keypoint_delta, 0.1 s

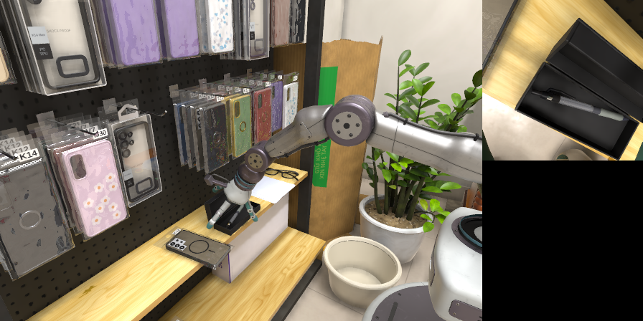R -63 488 731, -45 86 25, 49 0 87, 119, tips 0 -80 116, 68 39 117, -80 46 109. Camera 540, -1 41 91, 100 3 0

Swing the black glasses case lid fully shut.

R494506503500500500500499500t500505504i497498503m503499501
